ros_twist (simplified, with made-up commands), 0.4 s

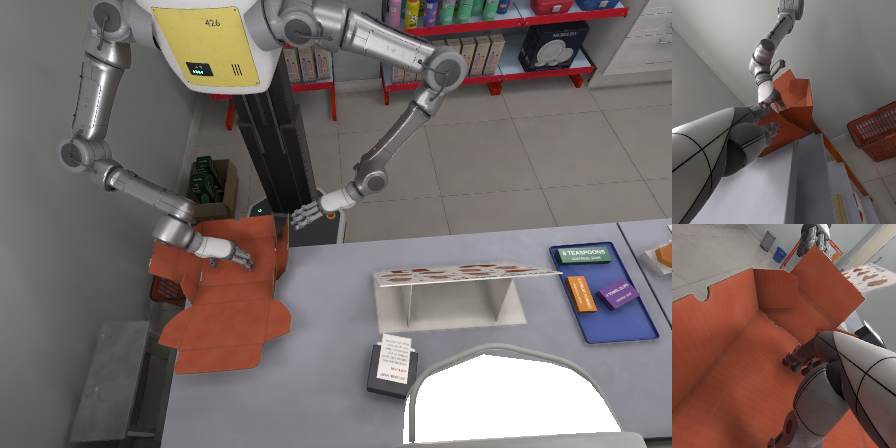R 478 -10 816, 9 4 -99, -11 99 3, 104, tips 9 -10 132, 25 112 135, 7 113 135, -11 114 131. L 324 277 871, 16 -30 -94, -42 84 -34, 39, tips 30 -105 101, 28 -155 104, 5 -165 111, -19 -157 105. Base. Camera 943 476 1886, -51 -13 -85, -13 99 -7

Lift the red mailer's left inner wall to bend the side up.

right_twist: {linear: {x: 0.000, y: 0.000, z: 0.000}, angular: {x: 0.00, y: 0.00, z: 0.00}}
right_gripper: {position: 0.091}
right_thumb: {thumb_x: 0.000, thumb_y: 0.000, thumb_z: 0.000}
right_index: {index_x: 0.000, index_y: 0.000, index_z: 0.000}
right_middle: {middle_x: 0.000, middle_y: 0.000, middle_z: 0.000}
right_ring: {ring_x: 0.000, ring_y: 0.000, ring_z: 0.000}
left_twist: {linear: {x: 0.091, y: -0.164, z: 0.052}, angular: {x: 0.19, y: 0.08, z: -0.36}}
left_gripper: {position: 0.040}
left_thumb: {thumb_x: 0.000, thumb_y: 0.000, thumb_z: 0.000}
left_index: {index_x: 0.000, index_y: 0.000, index_z: 0.000}
left_middle: {middle_x: -0.002, middle_y: -0.003, middle_z: -0.002}
left_ring: {ring_x: 0.000, ring_y: 0.000, ring_z: 0.000}
cmd_vel: {linear: {x: 0.000, y: 0.000}, angular: {z: 0.000}}
